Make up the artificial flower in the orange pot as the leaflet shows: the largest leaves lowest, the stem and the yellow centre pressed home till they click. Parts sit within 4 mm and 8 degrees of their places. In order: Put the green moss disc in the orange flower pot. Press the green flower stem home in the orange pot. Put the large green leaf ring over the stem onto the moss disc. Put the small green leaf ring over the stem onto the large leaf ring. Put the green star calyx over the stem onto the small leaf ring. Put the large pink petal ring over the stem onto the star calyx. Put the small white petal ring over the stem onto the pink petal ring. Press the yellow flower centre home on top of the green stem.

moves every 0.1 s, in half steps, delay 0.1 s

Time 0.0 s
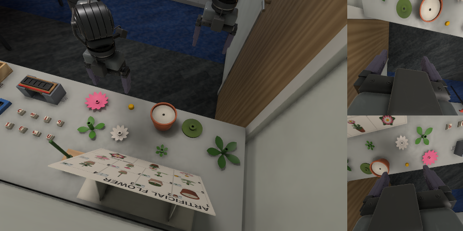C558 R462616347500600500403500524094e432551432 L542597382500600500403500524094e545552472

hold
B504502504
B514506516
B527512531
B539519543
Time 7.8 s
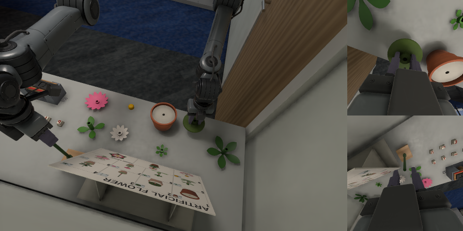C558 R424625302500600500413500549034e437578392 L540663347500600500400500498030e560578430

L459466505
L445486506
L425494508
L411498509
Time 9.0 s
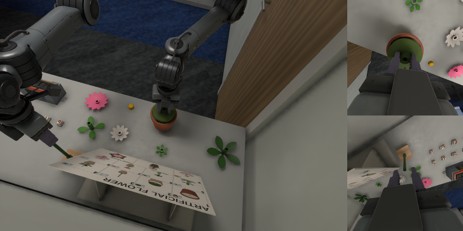C558 R424625302500600500413500549034e437579392 L507654351500600500400500498030e560579420

hold
R500516500 L502504501
R500534500 L502512501
R500548500 L499518502
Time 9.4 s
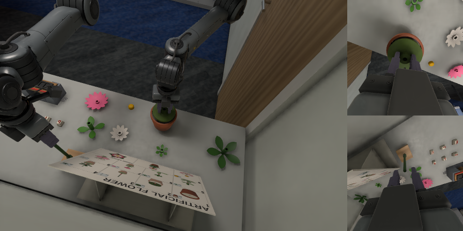C558 R424628302500600500413500549034e437579392 L507654351500600500400500498030e560579420

R500554500 L497518500
R501548498 L500520500
R501536498 L503520500
R498520499
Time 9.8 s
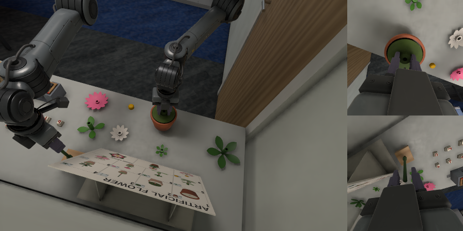C558 R424638302500600500413500549034e436579392 L507659352500600500400500498030e558579421

L498502499
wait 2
L500500500
hold
R500500500500500500466 L500500500500500500516
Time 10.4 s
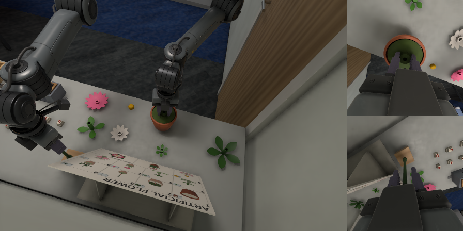C558 R424640302500600500413500549034e435579392 L507660352500600500400500498030e557579421

hold
hold
hold
hold
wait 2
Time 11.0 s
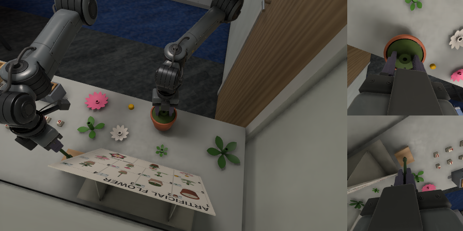C558 R424640302500600500413500549010e435579392 L507660352500600500400500498046e557579421

hold
R500488500 L503490500
R500466500 L508474496
R504442501 L527468489496500502500
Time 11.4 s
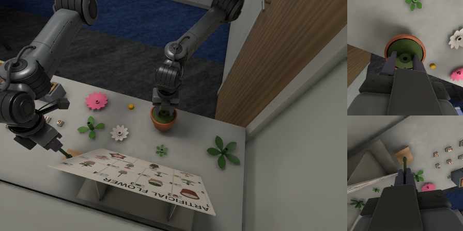C558 R424638302500600500413500548009e435579392 L507658351500600500400500498046e557579421

R507426504 L553474477489500501500
R523426514 L578488469483500499500
R544436526e521502518 L593502460473500498500
R563452540 L601510457469500500500
